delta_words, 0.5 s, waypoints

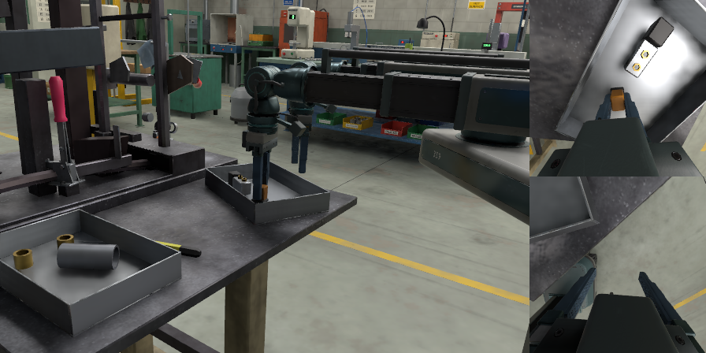R 104 333 1182, 0 100 0, -16 0 99, 80. L 3 333 941, 0 100 0, 40 0 92, 21. Camera 1109, 1 30 95, 100 -4 0

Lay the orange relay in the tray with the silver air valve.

R right 0 tipaway 0 L right 0 tipaway 0 open 35
